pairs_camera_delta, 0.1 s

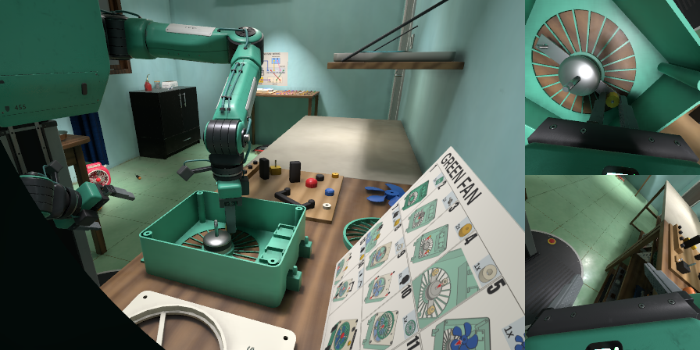R -386 93 751, 27 24 93, 77 -64 -6, 110. L -75 115 686, 1 93 37, -19 -36 91, 23. Base. Camera 1153, -1 -93 -37

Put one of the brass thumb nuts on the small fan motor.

R: position x=+0 y=+0 z=+0 | L: position x=+0 y=+0 z=+1 rotation rx=+0.2 ry=+20.4 rz=+8.2 grip=-23
